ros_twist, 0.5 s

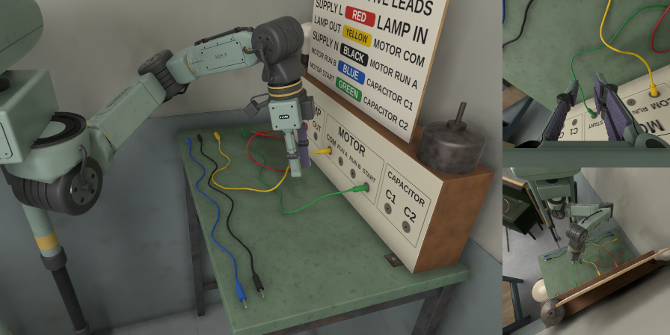R 674 14 121, 20 -8 -98, 43 90 1, 27. Base. Camera 465 -607 504, 15 84 -52, 98 -17 1

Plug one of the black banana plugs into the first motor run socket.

twist: {linear: {x: -0.133, y: -0.203, z: -0.011}, angular: {x: 0.00, y: 0.01, z: -0.98}}
gripper: {position: 0.027}
cmd_vel: {linear: {x: 0.000, y: 0.000}, angular: {z: 0.000}}
